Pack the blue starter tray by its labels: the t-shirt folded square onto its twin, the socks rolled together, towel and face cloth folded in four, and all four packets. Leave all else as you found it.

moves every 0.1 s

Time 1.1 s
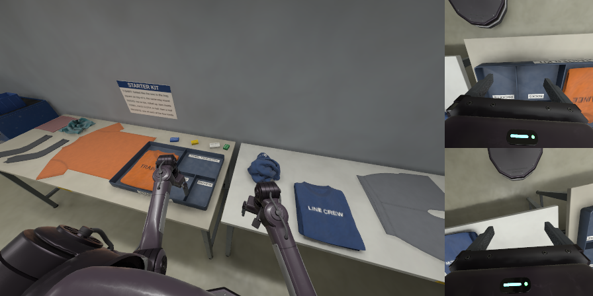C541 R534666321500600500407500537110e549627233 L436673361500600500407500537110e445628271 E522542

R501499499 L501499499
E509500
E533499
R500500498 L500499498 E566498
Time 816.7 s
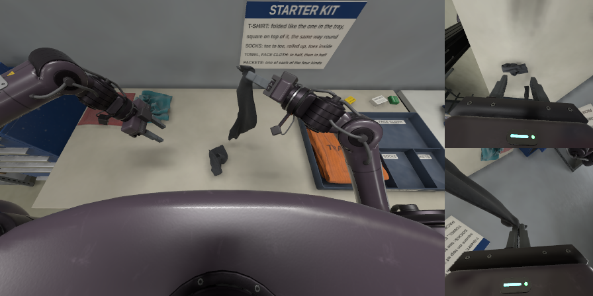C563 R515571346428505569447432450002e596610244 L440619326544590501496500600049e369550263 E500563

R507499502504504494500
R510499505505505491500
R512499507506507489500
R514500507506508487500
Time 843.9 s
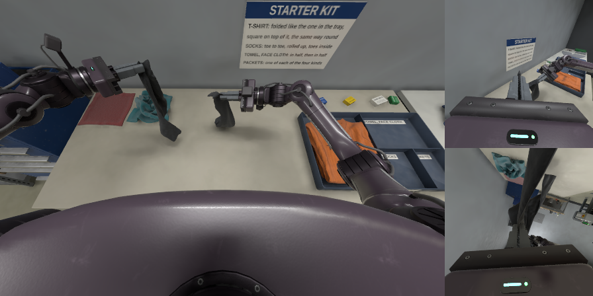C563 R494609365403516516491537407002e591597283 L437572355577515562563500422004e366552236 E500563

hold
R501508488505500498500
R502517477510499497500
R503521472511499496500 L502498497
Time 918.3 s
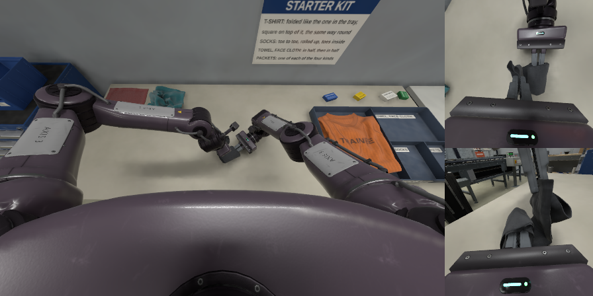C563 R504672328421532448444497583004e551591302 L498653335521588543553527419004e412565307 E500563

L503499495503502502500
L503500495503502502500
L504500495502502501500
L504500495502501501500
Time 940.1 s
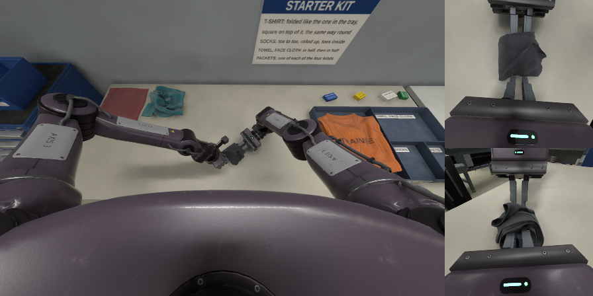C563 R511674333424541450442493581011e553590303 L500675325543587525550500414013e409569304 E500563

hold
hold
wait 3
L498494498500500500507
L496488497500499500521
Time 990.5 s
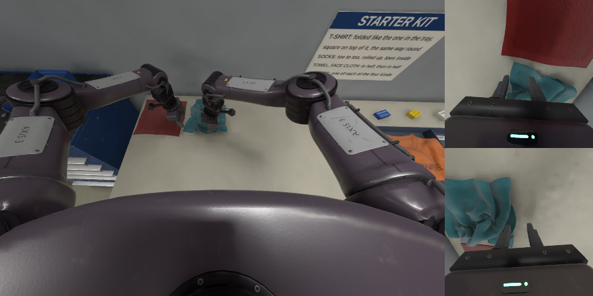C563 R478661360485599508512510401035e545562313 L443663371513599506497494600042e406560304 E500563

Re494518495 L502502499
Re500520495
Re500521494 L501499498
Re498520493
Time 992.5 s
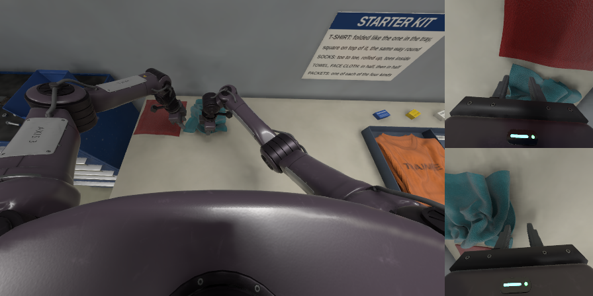C563 R476667361485599507513509401035e538597295 L444668372513599505496495600042e410564306 E500563

R493527508 L504525502
R497524508 L503522500
R500517506 L501515499
R501508503 L501506499
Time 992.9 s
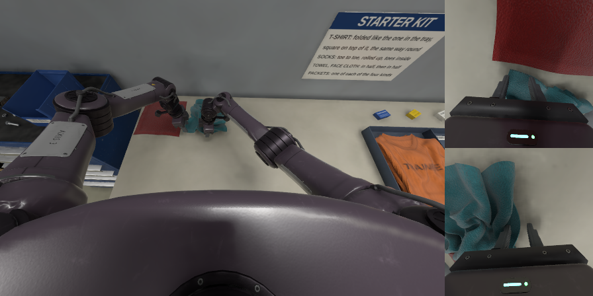C563 R474677364485599507513509401035e533592297 L445677373513599505496496600042e417569307 E500563

hold
hold
L501499498500500500497
hold
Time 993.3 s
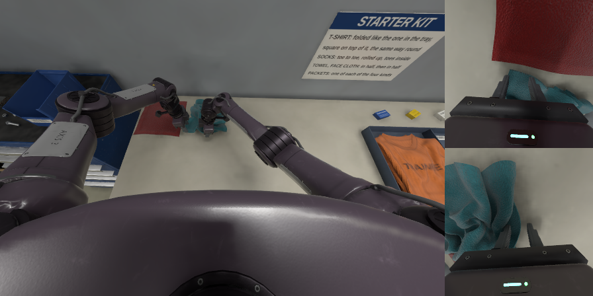C563 R474677364485599507513509401035e532592297 L445677373513599505496495600042e417570307 E500563

hold
L500498498500500500496
hold
R502498497
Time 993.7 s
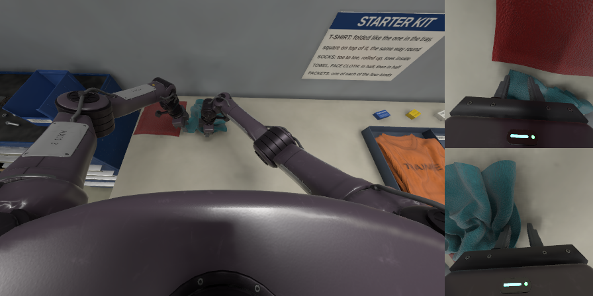C563 R474677364485599508512509401035e532592297 L445677373513599505496496600038e417570307 E500563

R503497496
hold
hold
L501499498501500500503
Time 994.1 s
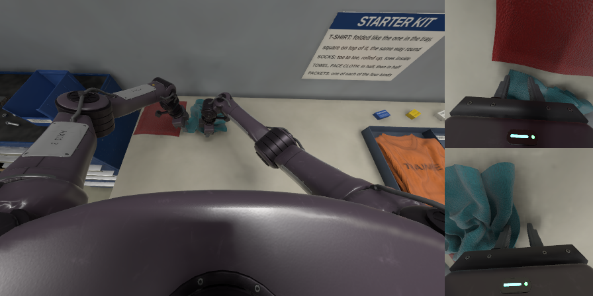C563 R474677364485599507512509401035e533592297 L445677373513599505496495600038e417570307 E500563

hold
hold
hold
hold
hold
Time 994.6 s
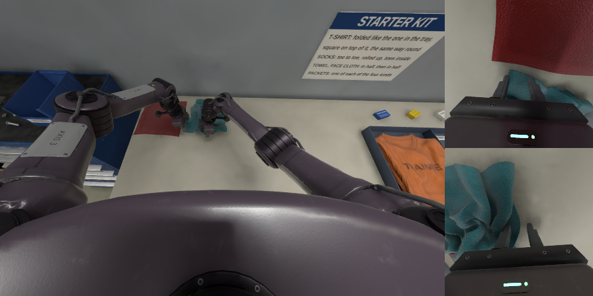C563 R474677364485599508512509401035e533592297 L445677373513599506496495600041e417570307 E500563

hold
R501499498
R501500498 L501500498
hold
R502500498 L501500498
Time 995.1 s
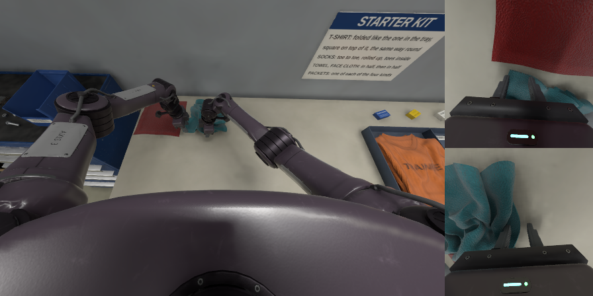C563 R474677364485599508512510401035e533592297 L445678373513599506496495600041e417570307 E500563

R502500498 L501500498
R502501498 L501500497500500500497
L501500498500500500490
R501500498 L501500498500500500490
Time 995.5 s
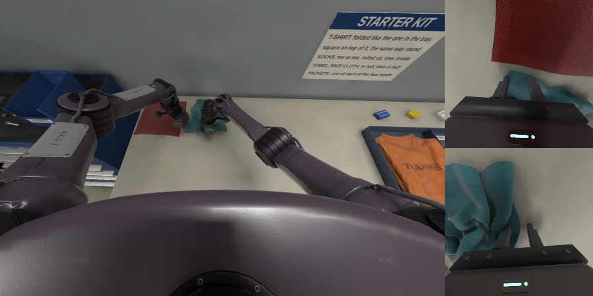C563 R474678364485599507512509401035e533592297 L445678373513599506496495600041e417570307 E500563

L501500498500500500497
R502500498
R502500498500500500494 L500501498
hold
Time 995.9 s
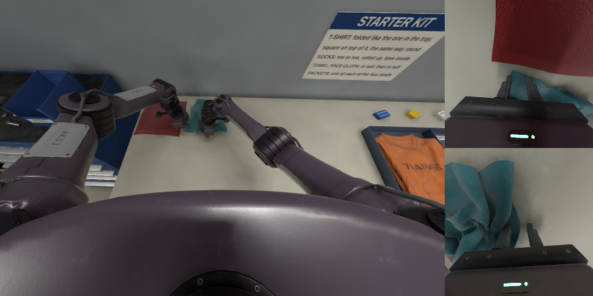C563 R474678364485599507513509401035e532592297 L445678373513599505496495600035e417571307 E500563

hold
L500501498500500501495
hold
R502500498
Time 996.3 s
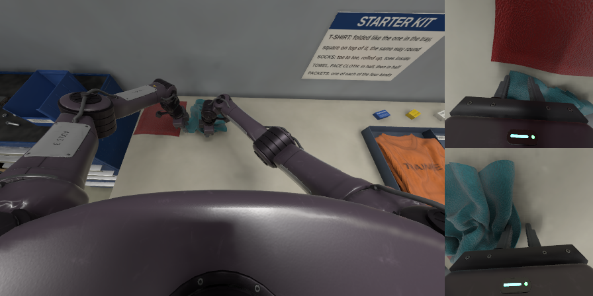C563 R474678364485599507513509401029e532592297 L445678373513599505497495600038e418571307 E500563

hold
R501500498
R502501498500500500495 L500501498500500500493
hold
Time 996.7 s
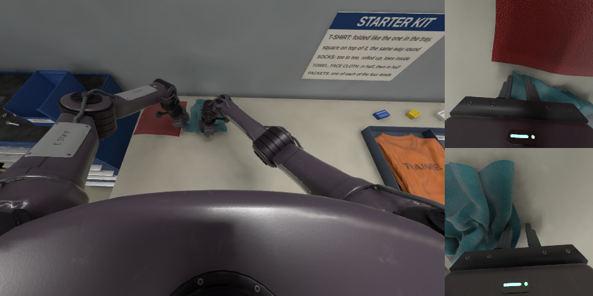C563 R474679365485599508513510401029e532591298 L445678373513599505497495600026e418571307 E500563

hold
hold
hold
L500502498
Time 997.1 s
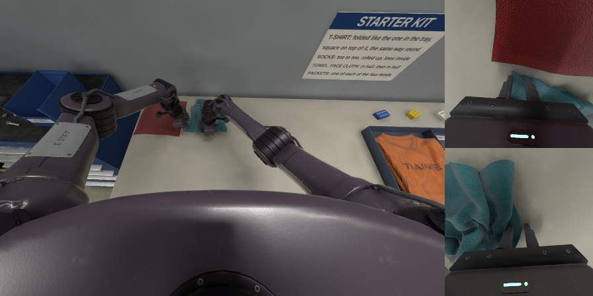C563 R474679365485599508513510401024e532591298 L445679373513599505497495600026e418571307 E500563

R502501497500500500494 L500502498500500500493
L500501498
L500501498500500500493
hold
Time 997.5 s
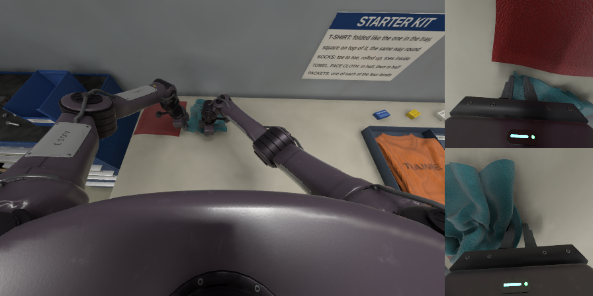C563 R474679365485599508513510401018e532592298 L445679373513599505497496600019e418571307 E500563

hold
R502502497
R502502497499500500494 L500501499501500501492
hold
R501501497500500500494 L500501498500500500500
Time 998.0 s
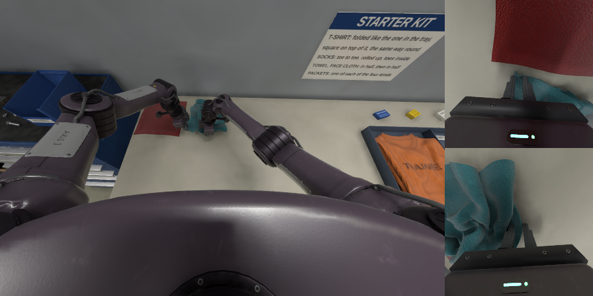C563 R474679365485599508513510401016e531591298 L445679373513599505497495600012e418571307 E500563

hold
R502502496
hold
R502502497499500500495 L500501498500499500495
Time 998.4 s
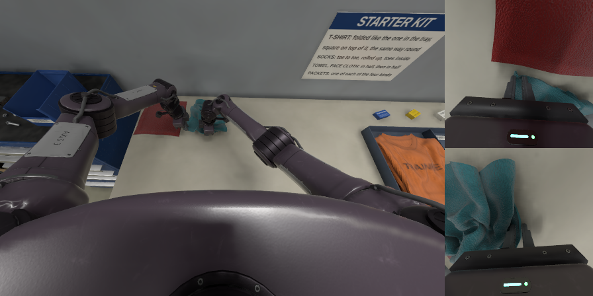C563 R474679365485598508513510401007e532592298 L445678373513599505497495600007e418571307 E500563

hold
R502501496499500500497 L500501498500500500497
hold
hold
hold
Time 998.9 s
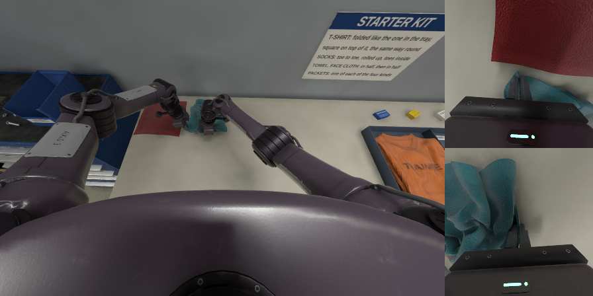C563 R474679365485599508513510401003e531591298 L445678373513599505496495600004e418571307 E500563

L500501498500500501497
hold
L500501498500500500500
hold
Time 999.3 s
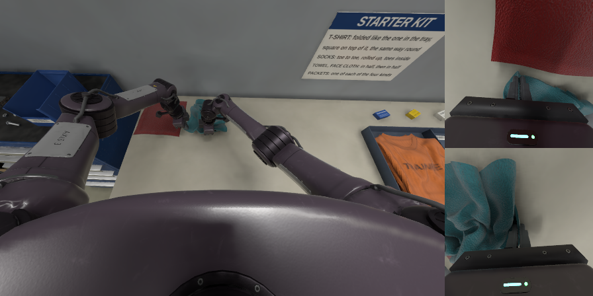C563 R474679365485599508513510401003e531591298 L445678373513599505496495600004e418571307 E500563

hold
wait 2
Re495489506
Re492484508
Re489483507
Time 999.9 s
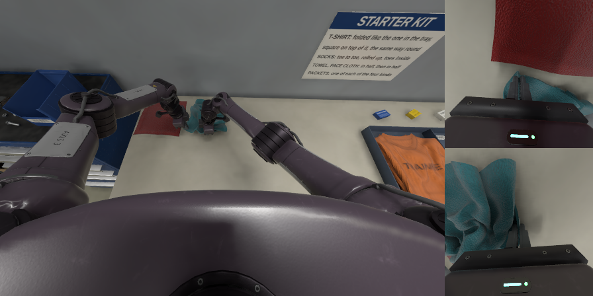C563 R474678365485599508513510401003e530588300 L445678373513599505496495600004e418571307 E500563

Re486481506
R502500496e489486504 L500499496
R503497493500501501500e506499503 L500495493
R505494484e522511503 L500490489
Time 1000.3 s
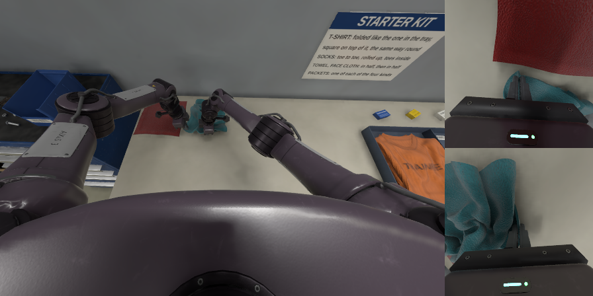C563 R474678364485599508512510401003e530584301 L445678372513599505496495600003e416570307 E500563

R507492475499500500500e531517499 L502486483
R509490472498501500500 L503484477
R509490472498502500500 L504486474499500500500
R509491473497502500500 L505488474
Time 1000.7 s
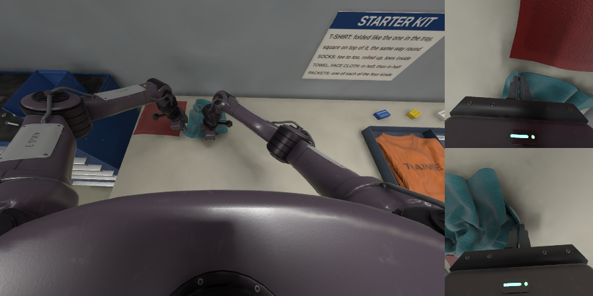C563 R477675355485599507511508401003e544593299 L445672365513599505496495600003e405566303 E500563

R510493475497502500500 L506492473498500500500
R511494476497503500500 L508493473
R512495475497503500500 L510493472498500500500
R512496475497503500500 L510494471
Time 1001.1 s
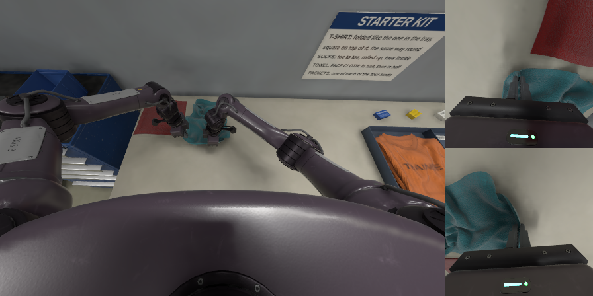C563 R482672343485599503507504400003e552598296 L449669352513599502496498600003e399565299 E500563

R512496475497503501500 L510495472499501500500
R512497475497502501500e515504495 L510496472499501500500
R512499475498501500500e516503496 L510497473499500500500
R512500475e517502496 L510497473e496499497
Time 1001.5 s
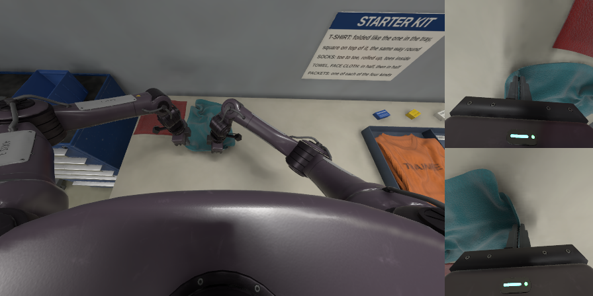C563 R486671333485599500503501400003e559601293 L453667340513599501497499600003e394565296 E500563

R512500475e519500496 L510497474
R513499475e520498498 L511497474
R513500474e520497498 L511499473
R513500475e520495499 L512499474
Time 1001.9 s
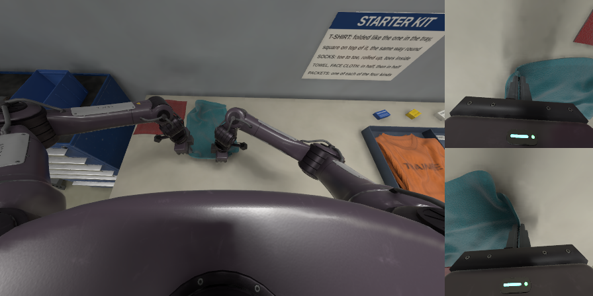C563 R491671324485599500503501400003e569601291 L457666331513599501497500600003e392564294 E500563

R513499475e520494499 L513498474
R513499477e518494499 L512499475
R511499482e514494499 L509499480
R508500487e509495500 L507499487
